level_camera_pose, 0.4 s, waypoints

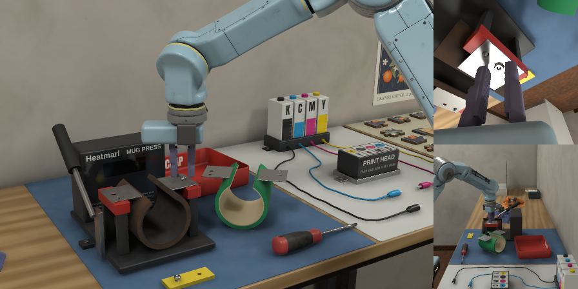R -50 366 983, 0 100 0, 100 0 1, 18. Camera 497, 0 31 95, 100 0 0
R487591496500600500600500501018

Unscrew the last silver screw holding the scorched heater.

R487591494500600500564500423018
